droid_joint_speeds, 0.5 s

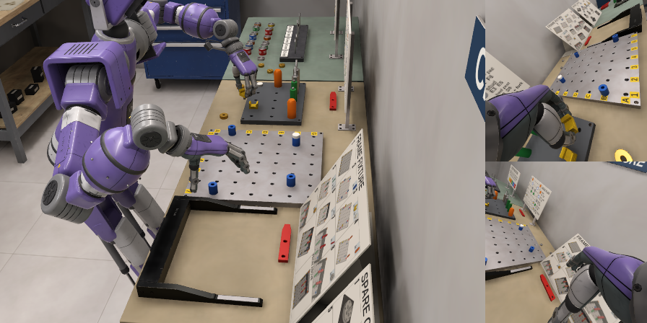R joints 20 59 35 114 90 -91 -20, 388 -383 243, 14 10 -99, 81 56 17, 96, tips 15 -12 123, 21 106 124, 4 106 125, -13 107 122. L joints 126 104 -122 124 94 -47 -27, 335 341 93, 0 0 -100, -74 67 0, 27, tips 15 -25 124, 23 -68 125, 7 -68 125, -10 -42 56. Torso joints 495. Base. Camera 626 -1335 924, -15 82 -55, 99 15 -6

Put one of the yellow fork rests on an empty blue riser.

[0.00, 0.00, 0.00, 0.00, 0.00, 0.00, 0.00, 0.00, 0.000, 0.000, 0.000, 0.000, 0.000, 0.000, 0.000, 0.000, 0.000, 0.000, 0.000, 0.000, -0.07, -0.30, -0.03, 0.10, 0.28, -0.01, -0.46, 0.87, 0.000, 0.000, 0.000, 0.000, 0.000, 0.000, 0.000, 0.000, 0.000, 0.000, 0.000, 0.000, 0.000, 0.000, 0.000, 0.000]
